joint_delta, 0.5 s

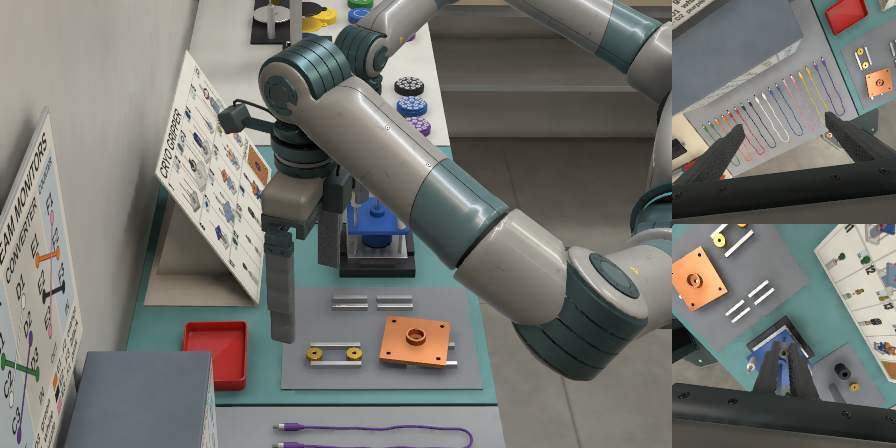R joints 108 18 -104 97 -74 80 9, 592 -29 941, 0 0 -100, 91 -41 0, 14. L joints 162 64 -134 87 -65 116 -163, 452 560 1212, 0 0 -100, 0 -100 0, 128. Torso joints 609. Base. Camera 105 1450 1979, 27 -77 -58, -94 -34 1

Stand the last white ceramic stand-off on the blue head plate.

R468499483509466473511492 B500500500
